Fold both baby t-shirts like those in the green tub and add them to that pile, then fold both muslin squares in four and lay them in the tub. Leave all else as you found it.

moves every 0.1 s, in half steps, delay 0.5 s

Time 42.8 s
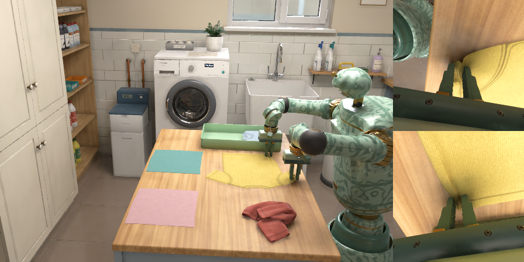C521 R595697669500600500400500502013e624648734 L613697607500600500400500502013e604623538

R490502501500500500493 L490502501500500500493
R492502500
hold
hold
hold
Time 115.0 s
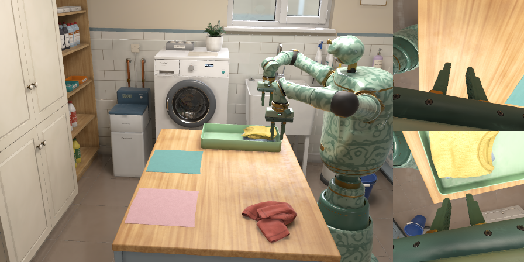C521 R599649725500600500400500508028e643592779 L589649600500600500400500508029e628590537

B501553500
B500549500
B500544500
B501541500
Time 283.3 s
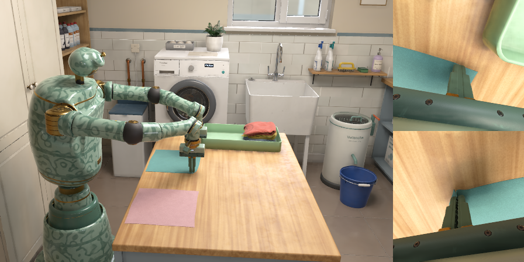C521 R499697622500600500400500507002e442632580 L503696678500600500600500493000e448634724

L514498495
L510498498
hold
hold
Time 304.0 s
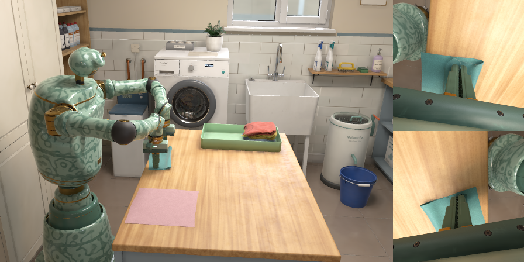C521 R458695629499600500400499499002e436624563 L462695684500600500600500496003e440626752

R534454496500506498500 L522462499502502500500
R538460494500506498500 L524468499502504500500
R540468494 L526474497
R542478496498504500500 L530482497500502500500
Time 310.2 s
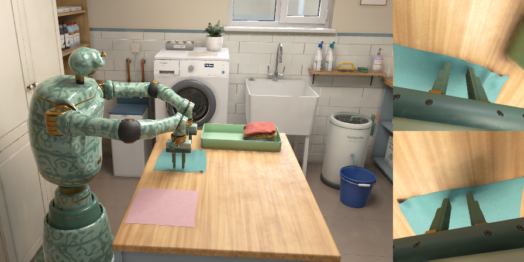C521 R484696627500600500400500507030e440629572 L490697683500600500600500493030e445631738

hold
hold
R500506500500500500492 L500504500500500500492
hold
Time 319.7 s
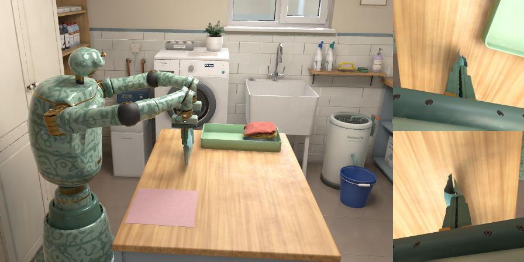C521 R491664627500600500400500506001e439612576 L495665682500600500600500493002e445614734

hold
hold
hold
hold
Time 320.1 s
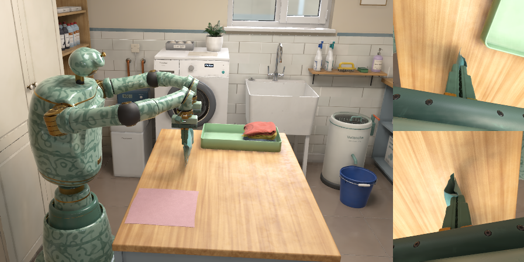C521 R491664627500600500400500506001e439612576 L495665682500600500600500493002e445614734

hold
hold
hold
hold
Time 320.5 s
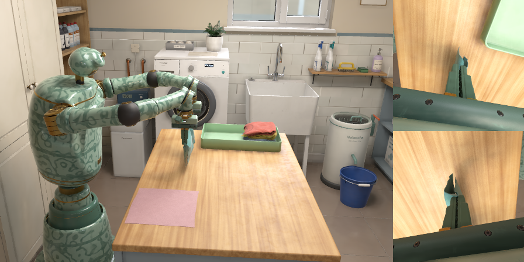C521 R491664627500600500400500506001e439612576 L495665682500600500600500493002e445614734

hold
hold
hold
R496508498500500496500 L496508500500500496500
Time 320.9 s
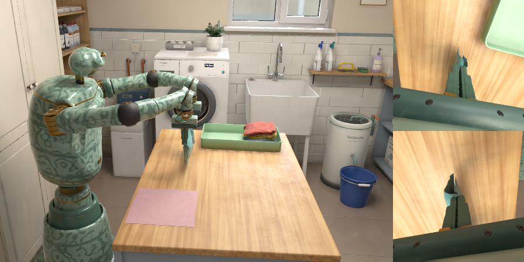C521 R491664627500600500400500506001e439612576 L495665682500600500600500493002e445614734

R492520500500500494500 L494520502500500494500
R486530501500500490500 L488530503500500490500
R480536501497500484500 L480536503499500484500
R472534501497500482500 L472534503499500482500
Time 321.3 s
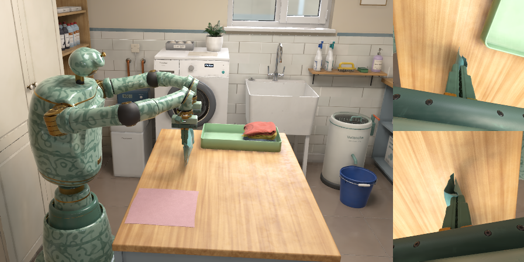C521 R491664627500600500400500506001e439612576 L495665682500600500600500493002e445614734

R466532502499500482500e488502466 L468532505499500482500e486508541
R464532500499500482500e489502470 L466532504499500482500
R462532502499500484500 L464532504499500484500
R464532502497500484500 L464532506499500484500
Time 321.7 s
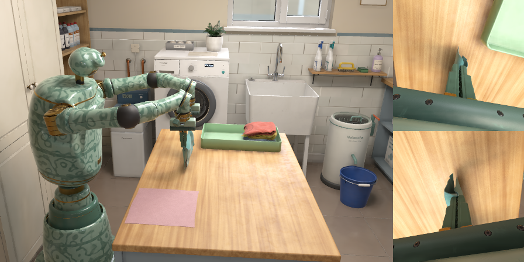C521 R489670627506600500400506507001e438615571 L494671682506600499600494493002e444618740

R464532502497500484500 L466534506499500484500
R462532502499500484500 L466534504499500484500
R464532500499500484500 L464532504499498484500
R464534500497502482500 L464532506499498482500
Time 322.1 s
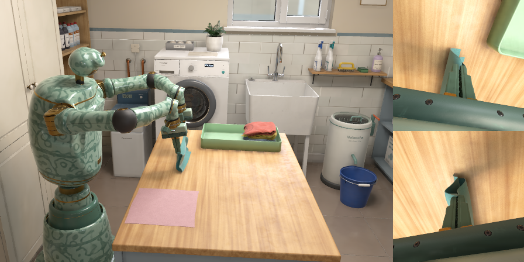C521 R482677627520598498402520506001e436616565 L487678683520598498598480493002e441620748

R462532502497502482500 L464532506499500482500
R460528502497500484500 L464530506499500484500
R460526502499500486500 L462526506499500486500
R458522502499500486500 L458522506501500486500
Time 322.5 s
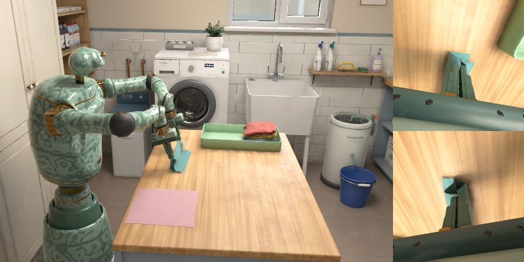C521 R473685628534594498406534506001e435619561 L478686684534594497594466494002e439624754

R458516502497500486500 L458518506501500486500
R464512500498500490500 L466512506500498490500
R472508499500500494500 L474508505500498492500
R484504499 L486504503
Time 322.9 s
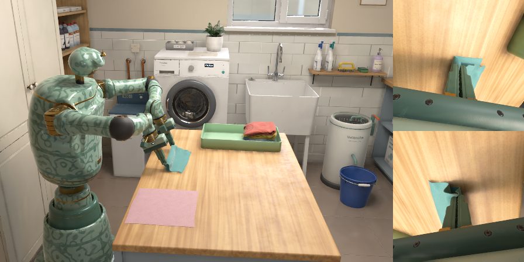C521 R466691629544590497411544506001e435622562 L471692684544590496590456494002e437629757

R494502498498502498500
hold
R500500498498500500500
hold
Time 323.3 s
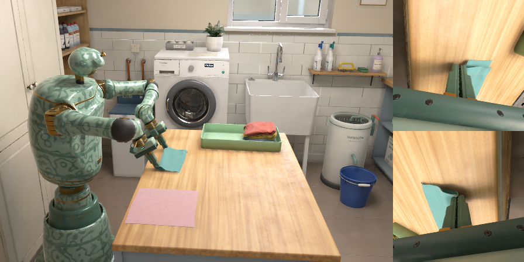C521 R458695629552585497415552506001e436624563 L463695685552585495585448495002e437632758

hold
R498496498498502502525 L498496502502500502524
R496492498498502504500 L496492502502500504500
R492492500500500506500 L492492502500500506500
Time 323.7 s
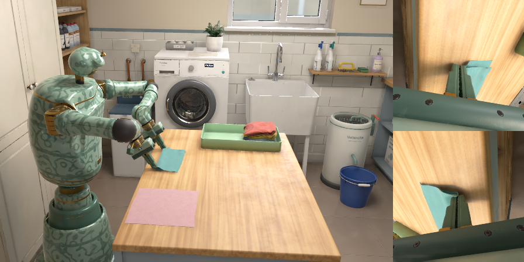C521 R457695630553585496415553505001e437624564 L462696685553585495585447495002e437633758

R492492500 L492492500500500504500
R498492500500500502500
L500496500
L500498500
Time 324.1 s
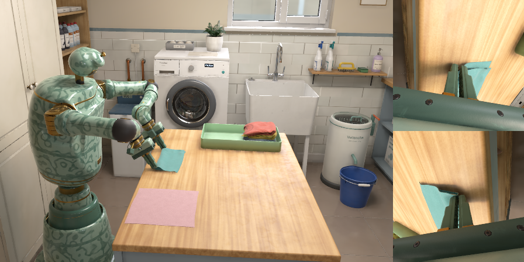C521 R457694629552585496415553506026e436623564 L462695685552585496585447494026e437632758

hold
hold
hold
R498492500500500506500 L496490502500500508500
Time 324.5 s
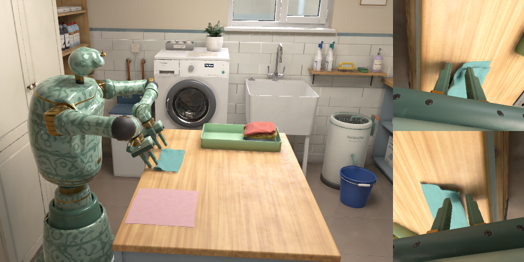C521 R456693629550586496414550506026e436622564 L461694685550586496586450494026e437631758

R496482500501500514500 L494480502501500514500
R494472498501500522500 L494472500503500520500
R496466500501498526500 L492468500503498526500
R500466502501490526500 L494468500499492526500
R502470504501482522500 L498468498495484522500
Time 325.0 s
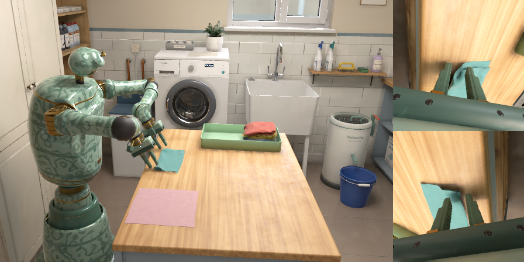C521 R456693629549587496413549506026e436621563 L461694685549587496587451494026e437630758

R506472504501480520500 L498470496495480520500
R510474504501478520500 L498474494495480520500
R514476505501478520500 L500476494495480520500
R516478507501478520500 L500476492495480520500
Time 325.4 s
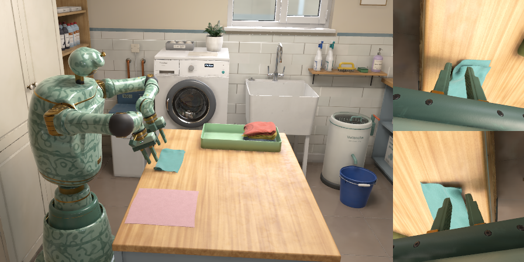C521 R455687629534594497406534505026e434616561 L460688686535594498594465495026e437623758

R520480509501478522500 L500480490495478520500
R523482511501480520500 L500482490495480520500
R520488509501484516500 L500488492495484516500
R516492507500488510500 L500492494496488510500
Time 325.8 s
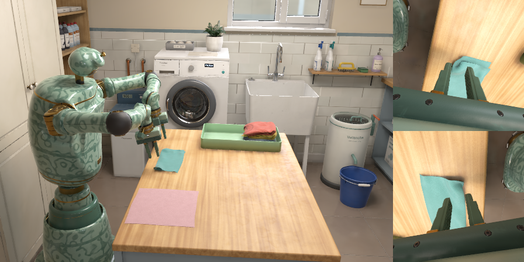C521 R457681630518598502402519489026e433615559 L459682685519598498598481510026e437618756

R508496502500494504500 L500496496
R500498500
L498498500500500500500
R498498500500500500500
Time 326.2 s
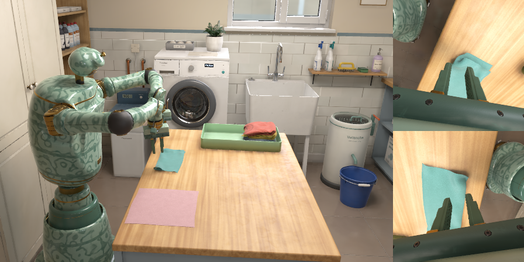C521 R462677632502600505403503474026e435616563 L460677683505600496597496526026e438615754

hold
hold
R506500502500494500510 L498500496500494500510
R512500505500486500500 L498500494498486500500
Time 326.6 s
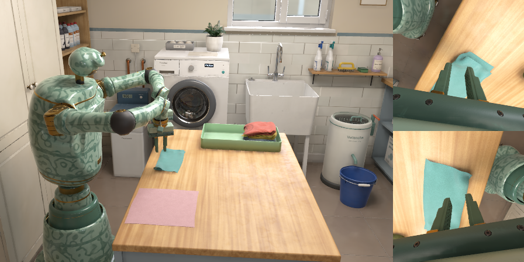C521 R463676633498600505405500470026e436616564 L460677682502600495595500530026e438615753

R518500509502480500500 L498500490498480498500
R523498513504474502500 L495498486498474498500
R525498513504470502500 L495498484496472498500
R525500513502472502500 L497500484496472498500
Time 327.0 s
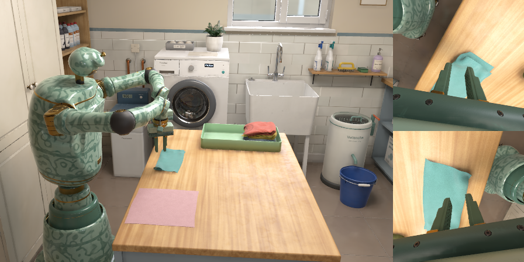C521 R464676633498600505405500468028e436616564 L460677682502600495595500532036e438614753

R523500515502472502500 L497500482496470498500
R521498515504470500500 L497498482498470498500
R519498513504472500500 L497498482498472498500
R519500513502472500500 L495498480496472498500
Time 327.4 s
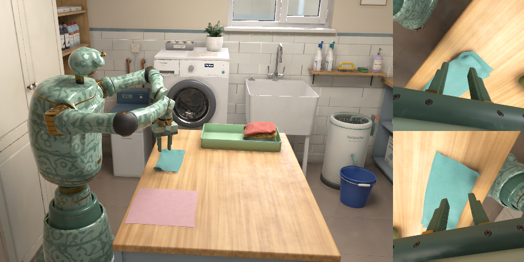C521 R469676635495600507413499451036e438619568 L459677679504600494587499548036e439613752

R519500515502472502500 L497500480496472498500
R517500515502472502500 L497500480498472498500
R517500515502470502500 L497500476498470498500
R517502515502472500500 L499502476498470498500
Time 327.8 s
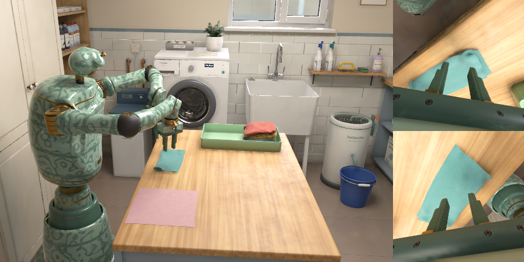C521 R474676638492599508426499433036e440622573 L459677675507599493574499567036e440610748

R517504515502472500500 L501504476498472498500
R517506515502472502500 L501506474498472496500
R515510515500472502500 L503510472498472496500
R513512515500472502500 L503512472498472498500
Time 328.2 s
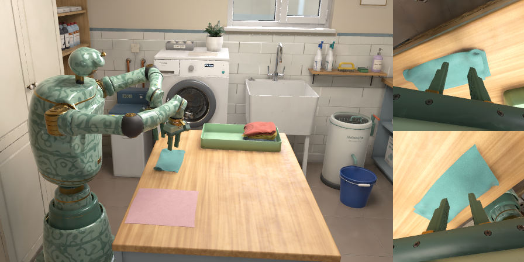C521 R478676642489599507443499418036e442625580 L458677670510599493557500582036e441607744

R511512518502472502500 L503512474500472498500
R509516518502472500500 L505516476500472498500
R505524516500476500500 L505524478498476498500
R501530516500482500500 L505530482498482498500
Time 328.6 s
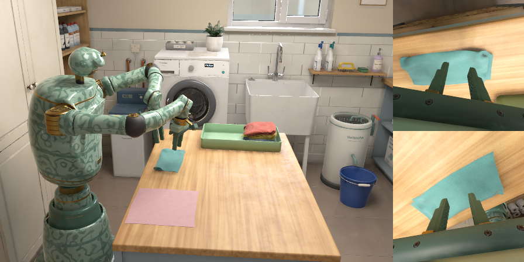C521 R482678645485599505463499407036e443627587 L459679664514599495538500593036e443605736

R497536514500490500500 L505536488
R494536508 L502536492
R496522504 L500522496
L500506498
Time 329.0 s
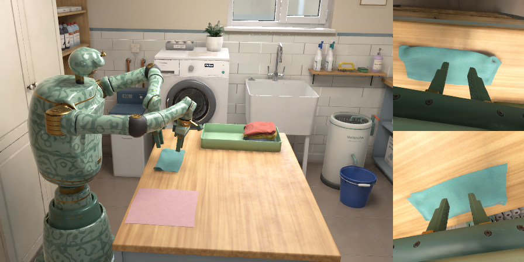C521 R484682648483598503483500402036e443631595 L460683659516599498518500598036e444605728

hold
R498500500 L498498500500498500500
hold
hold
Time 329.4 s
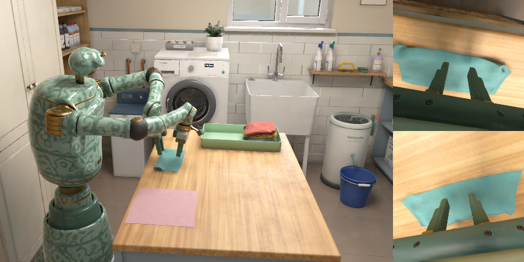C521 R483689651482598502487500401036e443636597 L461690657517599498514500599036e446609725

R498502500 L498504500
R498508498 L498510498
R500516496 L498516498
R500522496 L498520498
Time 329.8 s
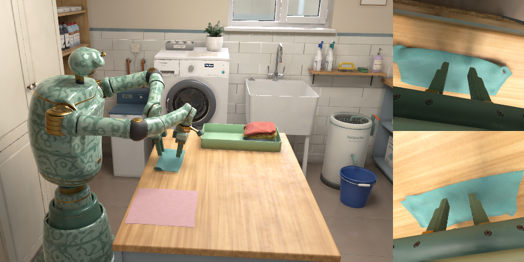C521 R483690651483598502487500401036e443636597 L461690657517599498513500599036e446609725

R498522498 L496522498
R498520500 L498522498
R498518500 L500518500
R500512500 L498514500
